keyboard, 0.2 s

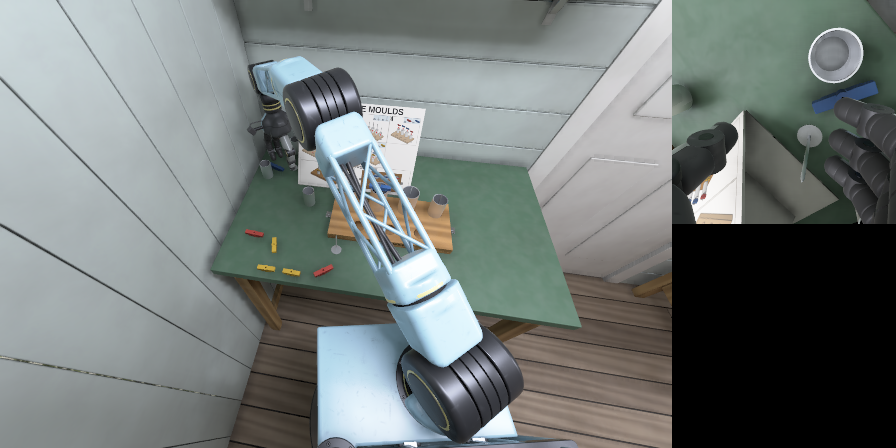R -189 690 793, 10 98 -19, -51 22 83, 83, tips 0 -54 176, 30 52 179, 0 52 178, -30 52 178. Base. Camera 746, 0 82 58, 100 0 0

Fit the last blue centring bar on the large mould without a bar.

> a9 r16 w6 i3 q8 j4
